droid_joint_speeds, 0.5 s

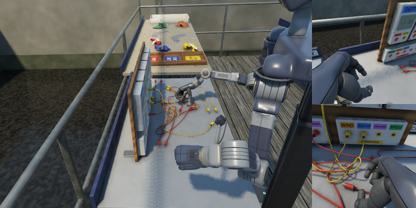R joints 61 36 -72 79 65 -51 3, 550 -177 50, -2 55 -84, 100 9 3, 17, tips 17 23 107, 18 66 108, 6 44 75, -10 40 66, -22 39 60. L joints 91 34 -13 101 72 -116 -2, 298 462 244, 23 -57 -79, -94 -34 -3, 15, tips 15 -26 124, 15 -68 126, 7 -43 74, -10 -40 66, -22 -39 59. Torso joints 613. Base. Camera 125 1006 809, 40 -75 -53, -89 -45 -3

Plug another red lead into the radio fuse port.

[-0.01, -0.03, -0.01, -0.02, -0.02, 0.03, -0.01, 0.89, 0.000, 0.012, -0.001, 0.000, -0.004, -0.001, 0.000, 0.000, -0.002, 0.002, 0.000, 0.000, 0.000, 0.000, 0.000, 0.00, 0.00, 0.00, 0.00, 0.00, 0.00, 0.00, 0.85, 0.000, 0.000, 0.000, 0.000, 0.000, 0.000, 0.000, 0.000, 0.000, 0.000, 0.000, 0.000, 0.000, 0.000, 0.000, 0.000, 0.000, 0.000, 0.000]
